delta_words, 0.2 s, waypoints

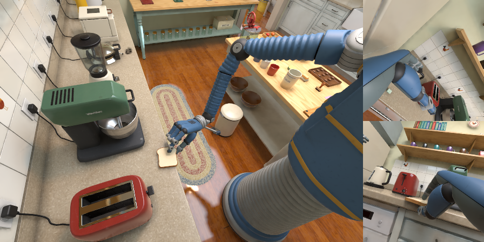R 10 823 421, -55 51 -66, -54 -82 -19, 17, tips 27 45 198, 28 105 200, 11 70 120, -18 65 106. L 178 426 -164, -68 20 71, 65 -29 71, 154, tips 26 17 196, 37 -167 199, 7 -168 200, -22 -169 194. Camera 836, 5 80 60, 100 -7 0

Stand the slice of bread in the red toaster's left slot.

R right 0 close 6t500504500i500497500m500500500r500500500 L right 0
